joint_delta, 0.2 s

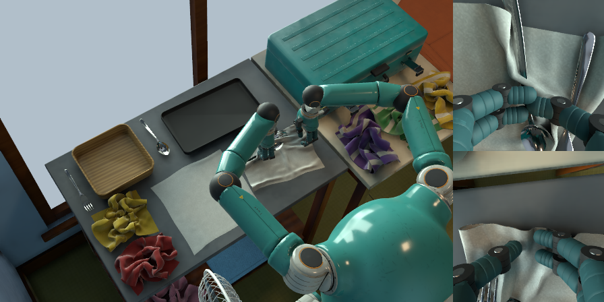R joints 105 56 -70 94 89 -89 -118, 544 -132 797, -2 1 -100, -100 1 2, 12, tips 0 -15 145, 12 14 146, -12 14 146. L joints 112 38 -74 78 -93 89 53, 570 27 795, 0 0 -100, 98 -19 0, 0, tips 0 7 130, 12 -1 129, -12 -7 132. Torso joints 352. Base. Camera -211 707 2466, 43 -29 -85, -53 -85 2

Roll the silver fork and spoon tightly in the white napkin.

R496498497496498502498504t500497502i500501500m500500500 L498508501506501502499500t500492495i500502499m500509495 B500500500
